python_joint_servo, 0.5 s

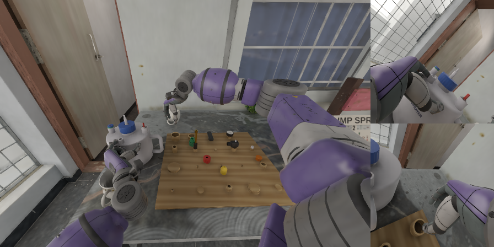R joints 137 71 -100 88 76 -59 30, 604 -432 140, 0 0 -100, 99 -17 0, 48, tips 15 15 124, 24 78 126, 6 79 125, -10 40 66. L joints 85 3 -80 91 -38 -66 159, 594 -201 132, 61 -79 -13, -79 -58 -19, 40, tips 16 -10 125, 16 -87 125, 6 -44 71, -10 -40 64. Torso joints 287. Base. Head -48 31. Camera 182 -67 443, 58 -64 -51, -74 -67 0
right.servo_j([2.388, 1.247, -1.738, 1.530, 1.323, -1.030, 0.531])
right.gripper.move(0.048)
right.move_thumb(0.015, 0.015, 0.124)
right.move_index(0.024, 0.078, 0.126)
right.move_middle(0.006, 0.079, 0.125)
right.move_ring(-0.010, 0.040, 0.066)
left.servo_j([1.490, 0.044, -1.395, 1.585, -0.658, -1.154, 2.783])
left.gripper.move(0.040)
left.move_thumb(0.016, -0.010, 0.125)
left.move_index(0.016, -0.087, 0.125)
left.move_middle(0.006, -0.044, 0.071)
left.move_ring(-0.010, -0.040, 0.064)
torso.move(0.287)
base.move(0.000, 0.000, 0.000)
head.move(-0.838, 0.535)

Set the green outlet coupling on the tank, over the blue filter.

right.servo_j([2.279, 1.449, -1.707, 1.552, 1.665, -0.894, -0.140])
right.gripper.move(0.049)
left.servo_j([1.489, 0.041, -1.395, 1.583, -0.655, -1.155, 2.784])
left.gripper.move(0.038)
left.move_thumb(0.016, -0.011, 0.125)
left.move_index(0.015, -0.084, 0.125)
head.move(-0.836, 0.535)
